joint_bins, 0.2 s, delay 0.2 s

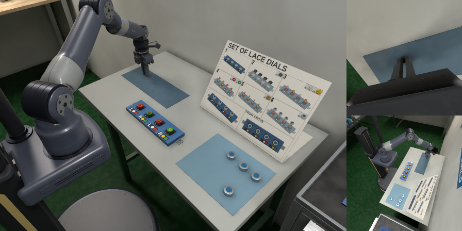R joints -31 69 51 0 59 30, 582 311 16, 0 1 -100, 1 -100 -1, 11. Torso joints 525. Base. Camera -6 -703 710, 45 61 -65, 77 -63 -6

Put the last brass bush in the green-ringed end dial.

128 123 130 128 132 128 20 128 128 128 128
